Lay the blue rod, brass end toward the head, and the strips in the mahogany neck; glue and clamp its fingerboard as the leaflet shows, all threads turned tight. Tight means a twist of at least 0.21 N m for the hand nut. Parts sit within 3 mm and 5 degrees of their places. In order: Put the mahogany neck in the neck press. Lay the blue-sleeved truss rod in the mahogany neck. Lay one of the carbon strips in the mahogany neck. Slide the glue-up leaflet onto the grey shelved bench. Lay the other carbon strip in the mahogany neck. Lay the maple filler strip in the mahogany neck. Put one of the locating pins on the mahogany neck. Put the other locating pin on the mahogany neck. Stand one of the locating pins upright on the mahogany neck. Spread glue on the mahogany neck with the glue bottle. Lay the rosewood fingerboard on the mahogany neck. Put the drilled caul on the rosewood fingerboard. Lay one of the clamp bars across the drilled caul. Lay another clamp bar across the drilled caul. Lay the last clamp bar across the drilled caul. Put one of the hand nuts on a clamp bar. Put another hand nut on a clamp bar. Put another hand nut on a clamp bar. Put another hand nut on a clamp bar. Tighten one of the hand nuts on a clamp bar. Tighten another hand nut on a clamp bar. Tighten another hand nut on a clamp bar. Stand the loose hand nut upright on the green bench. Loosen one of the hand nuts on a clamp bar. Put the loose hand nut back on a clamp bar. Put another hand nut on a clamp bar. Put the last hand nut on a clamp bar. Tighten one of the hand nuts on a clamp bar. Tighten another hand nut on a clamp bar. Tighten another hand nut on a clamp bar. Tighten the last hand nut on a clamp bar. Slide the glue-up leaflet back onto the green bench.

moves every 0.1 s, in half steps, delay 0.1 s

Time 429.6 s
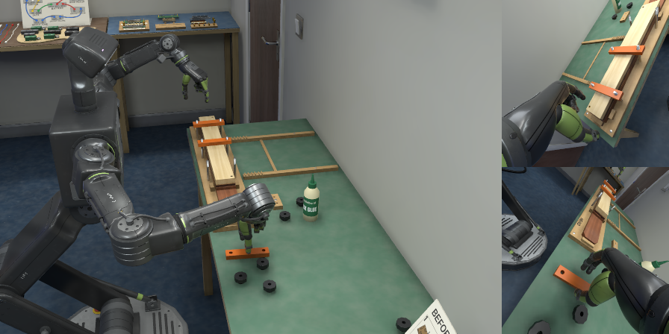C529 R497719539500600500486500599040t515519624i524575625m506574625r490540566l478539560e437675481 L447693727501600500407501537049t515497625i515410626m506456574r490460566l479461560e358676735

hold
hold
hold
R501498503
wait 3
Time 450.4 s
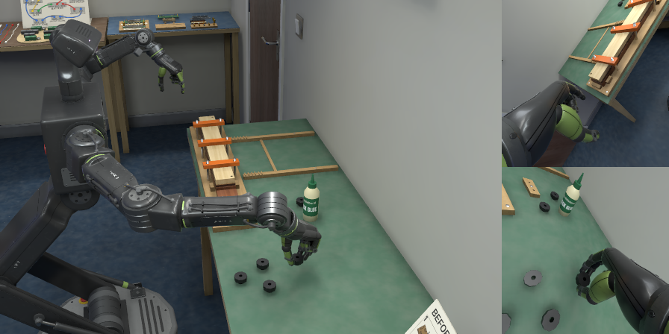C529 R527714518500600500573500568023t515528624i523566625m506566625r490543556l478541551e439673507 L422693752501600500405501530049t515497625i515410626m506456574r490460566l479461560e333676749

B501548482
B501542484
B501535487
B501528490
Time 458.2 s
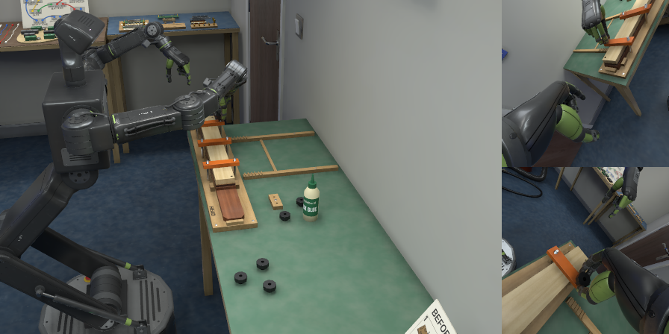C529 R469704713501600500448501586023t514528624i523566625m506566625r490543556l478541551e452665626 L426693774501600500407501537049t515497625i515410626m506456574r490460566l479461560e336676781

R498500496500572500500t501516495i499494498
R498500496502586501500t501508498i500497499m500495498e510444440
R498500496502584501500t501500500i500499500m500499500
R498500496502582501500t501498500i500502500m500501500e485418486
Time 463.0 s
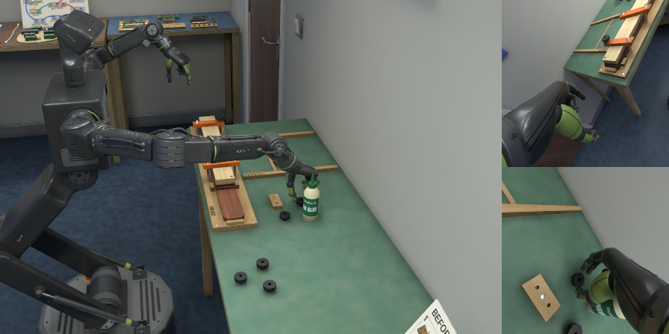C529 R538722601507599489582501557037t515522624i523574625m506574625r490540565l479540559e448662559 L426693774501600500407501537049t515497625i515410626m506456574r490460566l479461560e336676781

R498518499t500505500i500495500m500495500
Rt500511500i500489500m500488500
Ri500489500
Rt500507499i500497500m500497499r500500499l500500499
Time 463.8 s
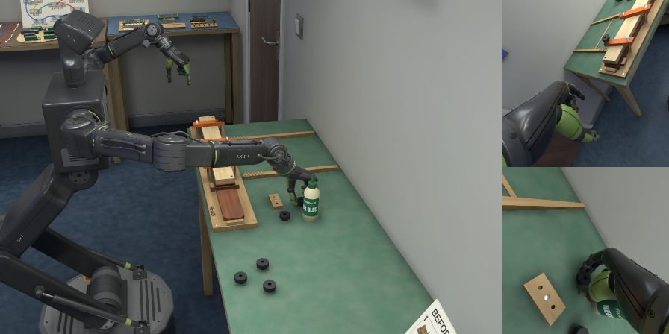C529 R538726601507599489582500557023t515530624i524569625m506568625r490540564l479539557e448664559 L426693774501600500407501537049t515497625i515410626m506456574r490460566l479461560e336676781

R498470499t502520493i499487496m499489496
R498444499t501515495i499490497m500492497r500500497l500500498
R498422499t501516495r500500497l500500498
R497404501l500500498e495454504
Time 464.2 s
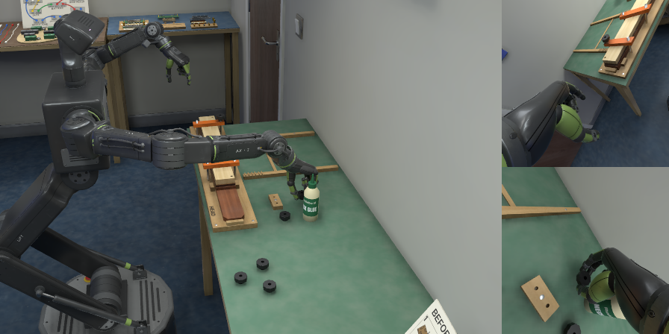C529 R538718601508599489582500557024t515529624i524568625m506567624r490540560l479540554e447662558 L426693774501600500407501537049t515497625i515410626m506456574r490460566l479461560e336676781

R490396508500498500500r500501497l500501498
R476402527501490503500
R457418549502482504500
R440446573502474504500r500501499l500501499
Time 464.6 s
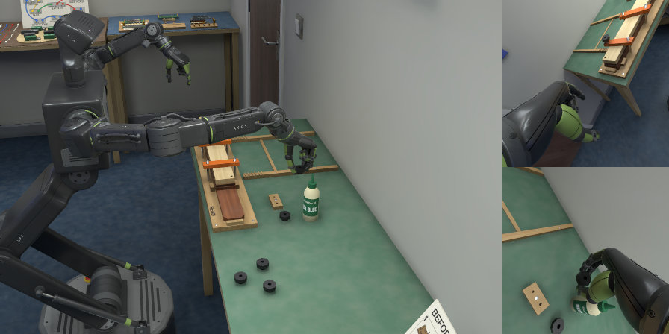C529 R534697605507599490579500561024t515529624i524568625m506567624r490541557l479541552e446653559 L426693774501600500407501537049t515497625i515410626m506456574r490460566l479461560e336676781

R426472588504468505500t502519494
R420490594506464506500r499501499e499488502
R419496595506464506500t502521493i498489497m500491497r499501499
R418498597504464505500t502524491i498487496m500489496r499502499
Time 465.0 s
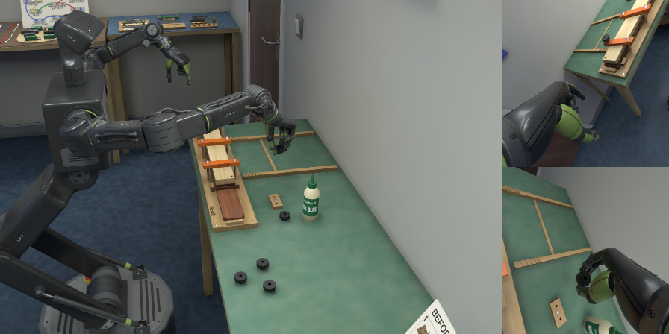C529 R518692624506600494562501578024t515529624i524568625m506567624r490542556l478542551e444649558 L426693774501600500407501537049t515497625i515410626m506456574r490460566l479461560e336676781

R416500599504464505500t503525491
R416500599504462505500r500501500e515496528
R418498597502462504500m499488496e516494534
R419498595503462502500e519496541
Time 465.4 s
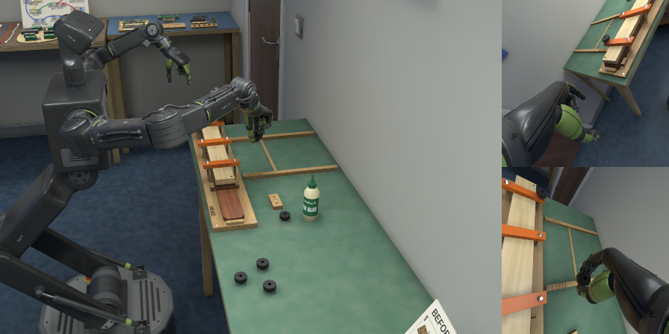C529 R500692646504600497538501592023t515529624i524568625m506567624r490543556l478542551e446649562 L426693774501600500407501537049t515497625i515410626m506456574r490460566l479461560e336676781

R418498597504460500500e520502543
R419498595503460499500e521500553
R418498597501460498500e521498561
R419498595502458497500e521500568
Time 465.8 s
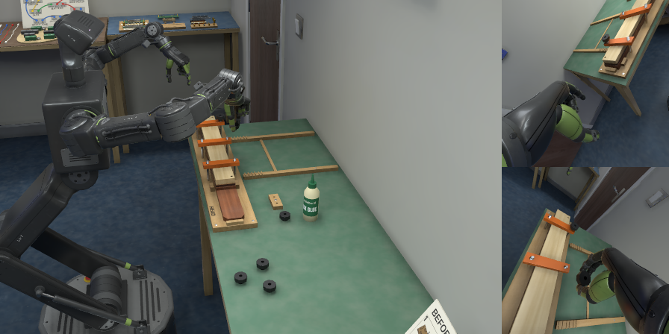C529 R483692667504600499509500600023t515529624i524568625m506567625r490543556l478542551e450648571 L426693774501600500407501537049t515497625i515410626m506456574r490460566l479461560e336676781

R418498597503458495500e518500573
R418500597502458494500e515502581
R417498594502456494500e512502590
R420498594502458494500
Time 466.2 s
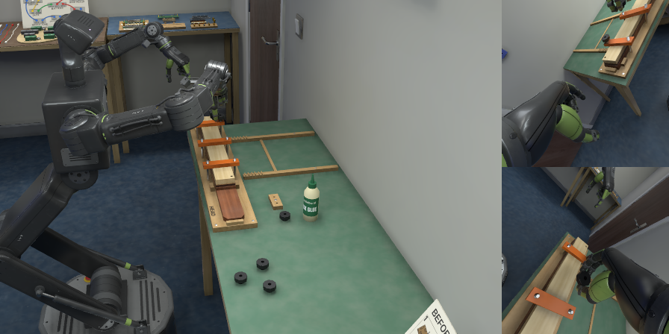C529 R465693688508600502477500597023t515529624i524568625m506567625r490543556l478542551e454648587 L426693774501600500407501537049t515497625i515410626m506456574r490460566l479461560e336676781

R426500588502460494500
R436504571502468494500
R455510549502476497500
R475514524
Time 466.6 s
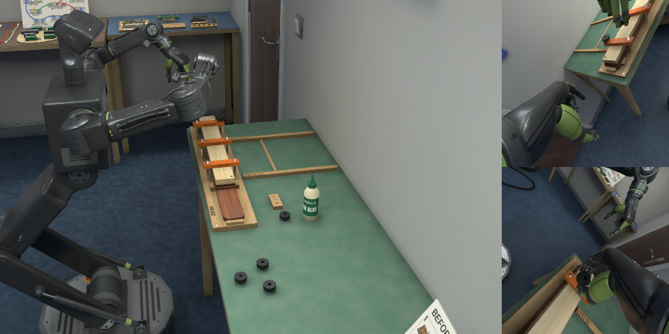C529 R450694706511599505452501588023t515529624i524568625m506567625r490543556l478542551e454649606 L426693774501600500407501537049t515497625i515410626m506456574r490460566l479461560e336676781

R491516506501496498500
R499510497
hold
hold
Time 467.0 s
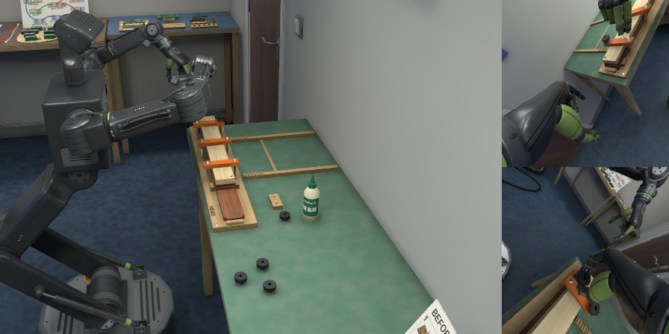C529 R448697708512599506449501586023t515529624i524568625m506567625r490543556l478542551e454652610 L426693774501600500407501537049t515497625i515410626m506456574r490460566l479461560e337675781

R497498498
Rt501525491i498486496m500489496
hold
hold
R499506494498500506500t502522492i498488496m500490496e500500504
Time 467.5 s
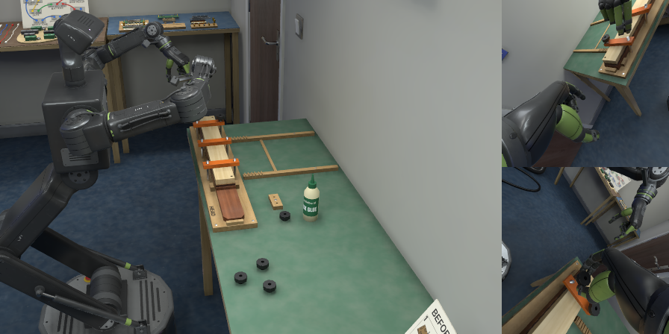C529 R448697708512599506449501586023t514529624i524568625m506567625r490543556l478542551e455652610 L426693774501600500407501537049t515497625i515410626m506456574r490460566l479461560e336676781

R500514493495500511500t502516495i499491498m501493497e500508507
R499520494
R498520496
R499514497
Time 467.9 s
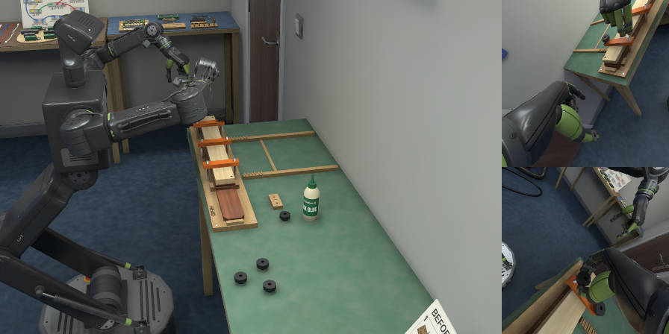C529 R448700707507600503449501586024t514529624i524568625m507567625r490543556l478542551e455653611 L426693774501600500407501537049t515497625i515410626m506456574r490460566l479461560e336676781

R500508500
R500506500
R500504500
R499502502
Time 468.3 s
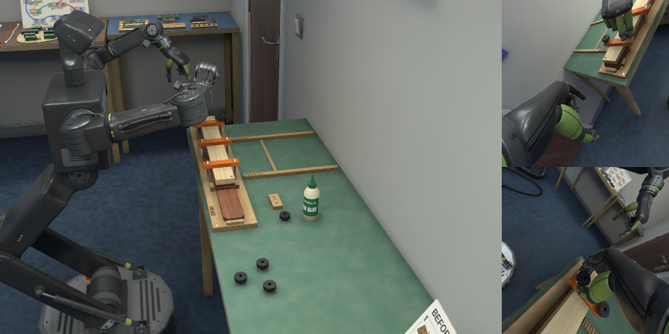C529 R448702708507600504449501586024t514529624i524568625m507568625r490543556l478542551e455655611 L426693774501600500407501537049t515497625i515410626m506456574r490460566l479461560e336676781

R499502502
R498504499
R498504496
hold
